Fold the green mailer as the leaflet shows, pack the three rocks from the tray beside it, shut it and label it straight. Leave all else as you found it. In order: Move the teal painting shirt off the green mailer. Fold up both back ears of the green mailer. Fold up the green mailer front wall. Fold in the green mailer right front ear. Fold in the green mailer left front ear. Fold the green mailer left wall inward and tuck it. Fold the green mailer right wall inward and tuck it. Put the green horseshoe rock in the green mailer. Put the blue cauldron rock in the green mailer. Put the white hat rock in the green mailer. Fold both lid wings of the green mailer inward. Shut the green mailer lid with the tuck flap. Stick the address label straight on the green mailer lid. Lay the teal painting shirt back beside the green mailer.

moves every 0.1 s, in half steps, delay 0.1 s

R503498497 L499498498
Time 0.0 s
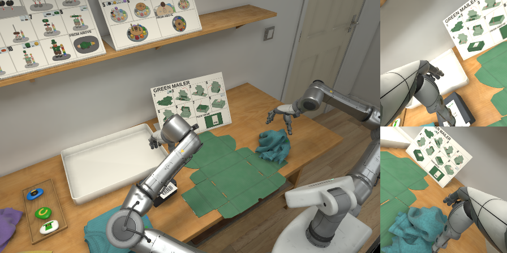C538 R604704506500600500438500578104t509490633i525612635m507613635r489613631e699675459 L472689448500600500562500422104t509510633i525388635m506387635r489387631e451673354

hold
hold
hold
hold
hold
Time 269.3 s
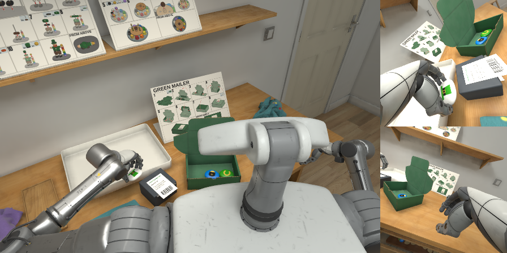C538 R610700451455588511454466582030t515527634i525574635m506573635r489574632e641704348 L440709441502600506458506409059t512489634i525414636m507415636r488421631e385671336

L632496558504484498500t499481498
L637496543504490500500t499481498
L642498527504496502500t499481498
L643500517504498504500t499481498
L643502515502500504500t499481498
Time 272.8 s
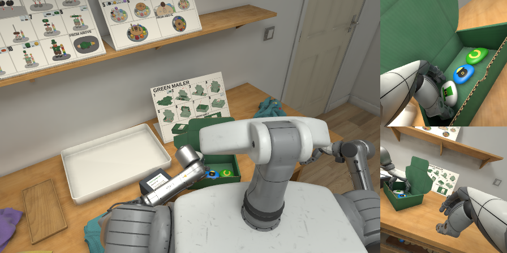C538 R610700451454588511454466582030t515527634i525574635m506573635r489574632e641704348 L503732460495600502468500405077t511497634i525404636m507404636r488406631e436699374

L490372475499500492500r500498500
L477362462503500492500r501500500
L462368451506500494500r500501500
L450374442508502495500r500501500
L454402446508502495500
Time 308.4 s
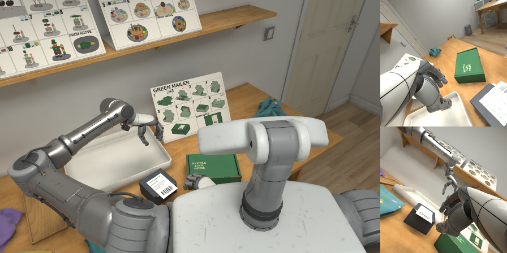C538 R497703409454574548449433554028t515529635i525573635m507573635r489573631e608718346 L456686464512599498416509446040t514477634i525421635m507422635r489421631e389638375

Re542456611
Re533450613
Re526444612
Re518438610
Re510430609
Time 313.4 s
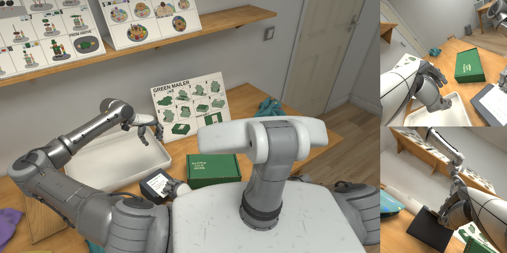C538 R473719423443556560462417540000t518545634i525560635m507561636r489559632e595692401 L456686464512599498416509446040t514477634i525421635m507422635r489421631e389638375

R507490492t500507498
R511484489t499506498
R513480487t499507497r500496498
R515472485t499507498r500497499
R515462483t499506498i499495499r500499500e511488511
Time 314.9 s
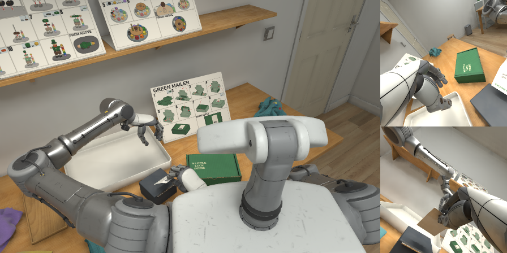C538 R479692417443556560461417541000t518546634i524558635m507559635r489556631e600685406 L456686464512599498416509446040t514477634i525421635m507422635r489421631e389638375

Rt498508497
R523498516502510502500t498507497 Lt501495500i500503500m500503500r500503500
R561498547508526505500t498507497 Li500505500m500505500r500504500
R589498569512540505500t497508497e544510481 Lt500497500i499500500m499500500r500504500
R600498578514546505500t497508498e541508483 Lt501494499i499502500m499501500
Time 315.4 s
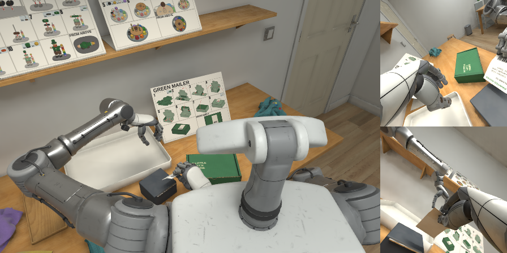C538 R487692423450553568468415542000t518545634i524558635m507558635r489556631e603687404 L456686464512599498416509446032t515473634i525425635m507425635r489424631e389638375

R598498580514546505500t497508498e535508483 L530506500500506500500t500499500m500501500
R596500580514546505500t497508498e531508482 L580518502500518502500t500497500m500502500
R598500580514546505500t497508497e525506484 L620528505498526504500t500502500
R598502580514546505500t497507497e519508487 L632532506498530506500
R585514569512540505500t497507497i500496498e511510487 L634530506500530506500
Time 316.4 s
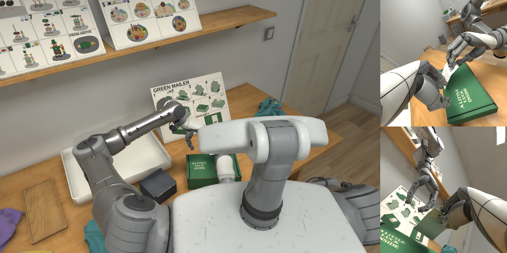C538 R525698455495537593498407537000t518546634i525558635m507559635r489556631e615691397 L507699467504600491401502484030t515472634i524426635m506426635r489426631e420648403

Rt496507497 L512500497502502500500
Rt496507497
Rt496507497
Rt496508497
Rt496508498 L500498500
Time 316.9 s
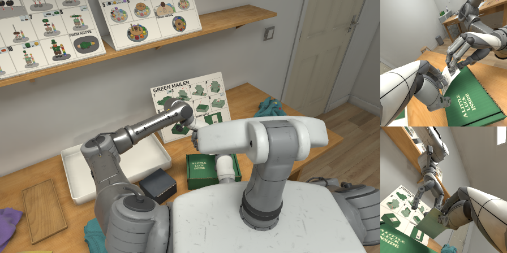C538 R525698455495537593498407537000t518545634i524558635m507558635r489556631e615691396 L511700467503600492401502486030t515472634i524426635m506426635r489426631e425649406

Rt496508498 L498498500
Rt496508497
Rt496508497
Rt496507497
Rt496507497
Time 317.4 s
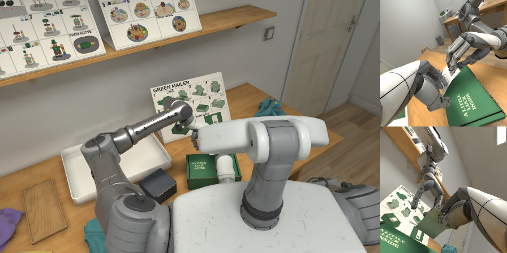C538 R525698455495537593498407537000t518546634i524559635m507559635r489556631e615691397 L510700467503600492401502486030t515472634i524426635m506426635r489426631e425649406

R500502498498500500500t496508497 L502500498
R498516498492500499500t496508497 L508504499
R498530496484500499500t496508497 L516508497500500498500
R499538492480500498500t496508497 L518510497
R501538488480500498500t496508497 L516510499
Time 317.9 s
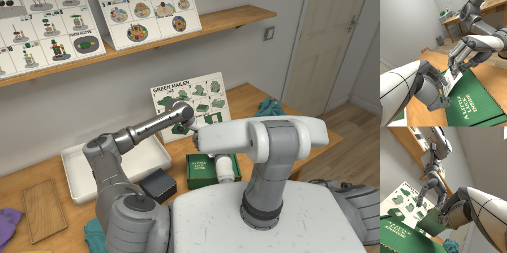C538 R525703454495545589498411545000t518546634i524559635m507559635r489556631e614693395 L512701467504600492401502486030t515472634i524426635m506426635r489426631e426650406

R501536484480500498500t496508497e503508490 L510506499
R501534482480500500500t496508497e503506492
R501530484482500501500t496508497
R501524486484500499500t496508497
R501512490t496508497
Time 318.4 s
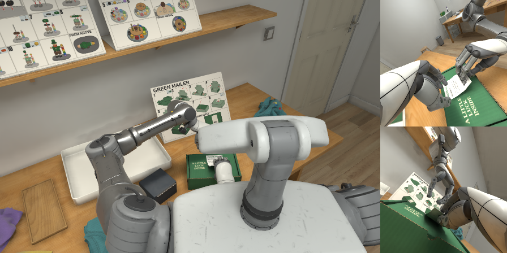C538 R525713451496560580497420559000t518546634i524559635m507559635r489556631e615695392 L514702467504600492401503486030t515472634i524426635m506426635r489426631e427651407

Rt496508497
Rt496508497
Rt496508497
Rt496508497
Rt496508497
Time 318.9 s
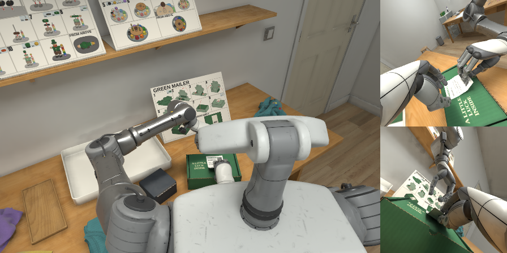C538 R525714450496562579497421561000t518546634i524559635m507559635r489556631e615696391 L514702467504600492401503486030t515472634i524426635m506426635r489426631e427651407

Rt496508497
R498498500t496508497 L500496496
Rt496508497
Rt496508497
Rt496508497
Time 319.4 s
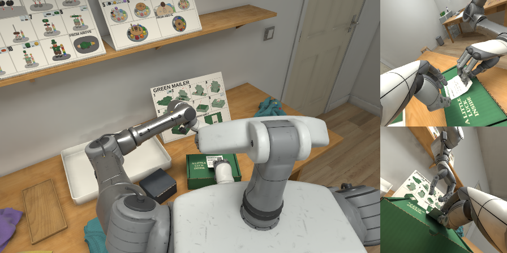C538 R525714450496561579497421561000t518546634i524559635m507559635r489556631e615696391 L514702467504600492401503486030t515472634i524426635m506426635r489426631e427651406

R500498498t496508497
Rt496508497 L510508499e512498507
Rt496508497 L526522500
Rt496508497 L540532501
Rt496508497 L548536500
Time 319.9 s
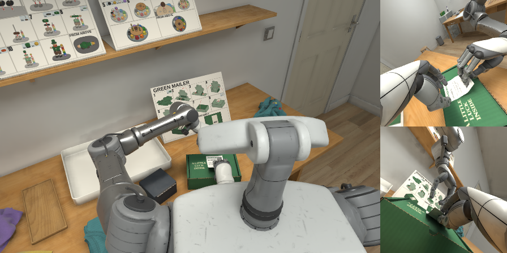C538 R525714450496561579497421561000t518546634i524559635m507559635r489556631e615696391 L517705467504600492401503486030t515472634i524426635m506426635r489426631e429651407

Rt496508497 L538538503
Rt496508497 L524544504
Rt496508497 L512542503
Rt496508497 L504532500
Rt496508497 L500518498
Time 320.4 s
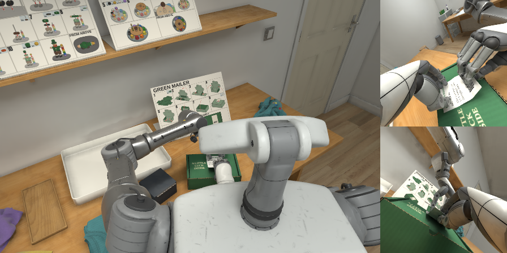C538 R525714450496562579497421561000t518546634i524559635m507559635r489556631e615696391 L525716469504600491401503486030t515472634i524426635m506426635r489426631e438657409

Rt496508497 L498516496
R500496502t496508497 L498518498t500495499i500503499m500501500
R500490506t496508497m500497499 L498518498t501491499i500505499m500502500
R499488508t496508497 Lt501491498
Rt496508497 Lt501491498
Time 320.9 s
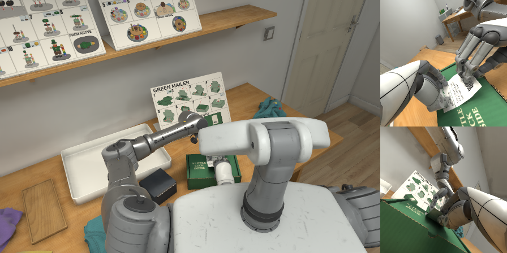C538 R525712450496561579497421561000t518546634i524558635m507559635r489556631e615696391 L525716469503600493401502486028t515472634i524429634m506426634r489426631e438658409

Rt496508497 Lt500492499
Rt496507497 Lt500496500
Rt496507497 Lt499499500
Rt496508497 Lt499500500
Rt496508498 Lt499502501i500499501
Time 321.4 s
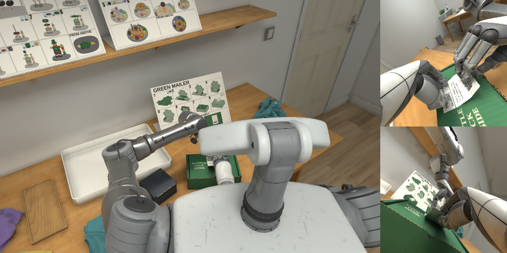C538 R525712451496561579497421561000t518546634i524558635m507559635r489556631e615695392 L525717469504600493401503486020t516466632i524431634m507427633r489426631e438658409

R500500502t496508498 Lt499503501i500498500
Rt496508497 Li500498500m500500501
Rt496508497 Lt499504501
Rt496508497 Li500498501m500499502
Rt496508498
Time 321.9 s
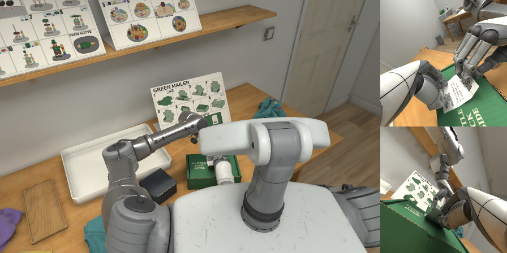C538 R525712451496561579497421561000t518546634i524558635m507559635r489556631e615695392 L525717469504600493401503486022t516466632i524428635m507428633r489426631e438658409

Rt497506498i500497499m500498499 Lt499503501i501500500
Rt499502500i500499500m500499500
Rt500499500i500501500m500501500 Lt499504502
Rr500501500 Lt499504501i500499500
Rt500499500i500501500r500502500 Lt499505501
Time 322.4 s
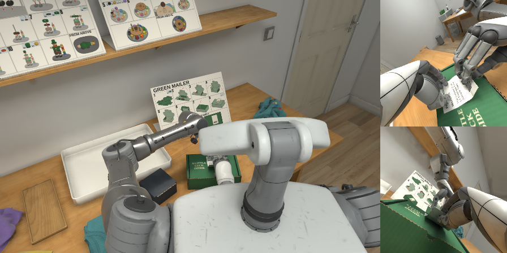C538 R525712451496561579497421561000t518545634i525560635m507560636r489556631e615695392 L525717469504600493401503486022t516466633i525428635m507428634r489426631e438659409

Rt500498500i500501500m500501500r500502500
Rt499496500i500503500m500503500r500504500
Rt498490500i500507500m500506500r500509500 Lt499504501
Rt498485499i500510500m500509500r500512500 Lt499503501i500501500
Rt497482499i500511500m500510500r500512500
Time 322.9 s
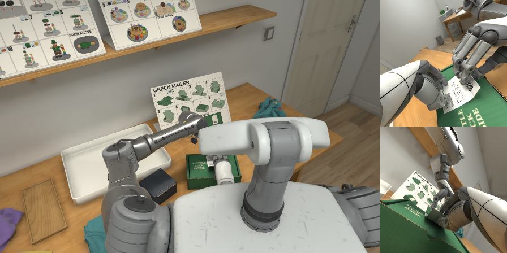C538 R525712451496561579497421561010t517539634i525565635m507565636r489563631e615695392 L525717469504600493401503486023t516466633i525427635m507428634r489426631e438659409

Rt497484498r500509500 Lm500499501
Rt498488499m499504500
hold
Lt499504501
Rt500498501
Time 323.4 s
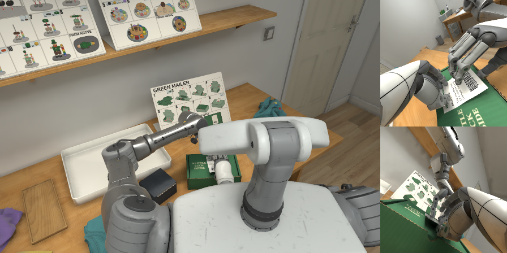C538 R525712452496561579497421561035t514522632i525574635m506574636r489574631e615695392 L525717469504600493401503486022t516466632i525428635m506428634r489426631e438659409

Rt500499501
Rt500501501
Rt500502501
Rt501505501
Rt501505500
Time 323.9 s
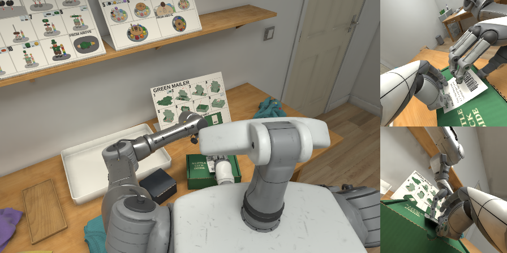C538 R525712451496561579497421561035t514523634i525574635m506574636r489575631e615695392 L525717469504600493401503486022t516466632i525428635m506428633r489426631e438659409

R501496490t501504500 Lt499503501
R502494478
R502492470
R505488466e506500494
R527468460494496500500e534488497
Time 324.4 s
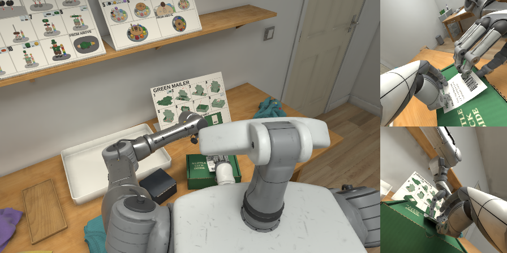C538 R525711447496561579497421561030t515527634i525574635m506574636r489575631e615697390 L525717469504600493401503486022t516466632i525428635m506428633r489426631e438659409

R557450458488494499500e567474493
R588448477484490497500e603454490
R608454498480488496500e627426488
R618460509478488496500e640402483
R618460511478488498500e638384472
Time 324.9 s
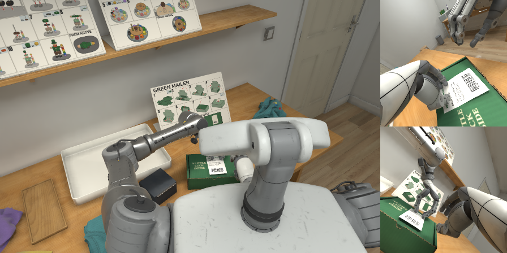C538 R545700440491572569490430571030t515527634i525574635m506574636r489575631e636687388 L525717469504600493401503486022t516466632i525428635m506428633r489426631e438659409

R618462511478488496500e633366460
R608462510480488496500e616362451
R568474507486492499500
R524490502494498500500
hold
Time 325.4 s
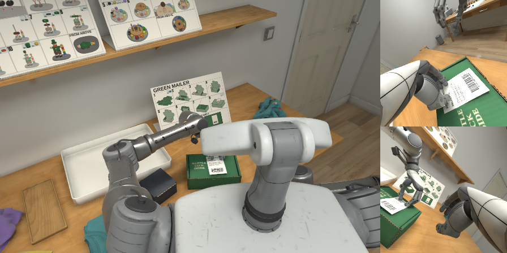C538 R569692442487582556482442580030t515527634i525574635m506574636r489575631e666656378 L525717469504600493401503486022t516466632i525428635m506428633r489426631e438658409

hold
hold
L495516484
L496516472
L497516462
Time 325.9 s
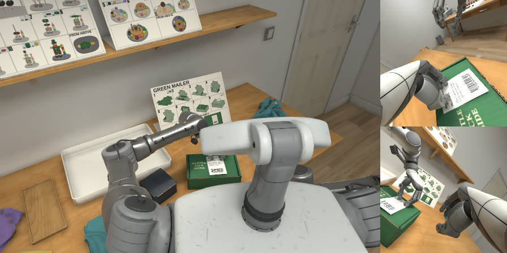C538 R570693442487582556482443580030t515527634i525574635m506574636r489575631e667656378 L525717468504600493401503486022t516466632i525428635m506428633r489426631e438659408

L497516458t499504501
L497516458
L497516458i500499500
L497516460
L497516460
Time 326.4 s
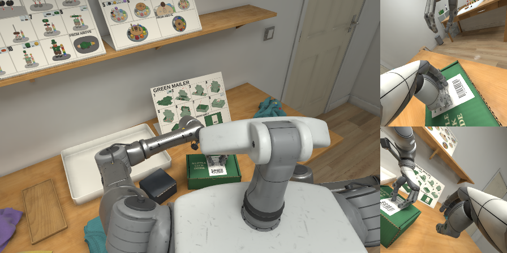C538 R570693442487582556482443580030t515527634i525574635m506574636r489575631e667656378 L525717459504600493401503486021t516466632i525428635m506429633r489426631e433660405

L497514460t499503501e487506491
L497514460t499502501i500501500
L499514462
L499514464t499502501
L498514474
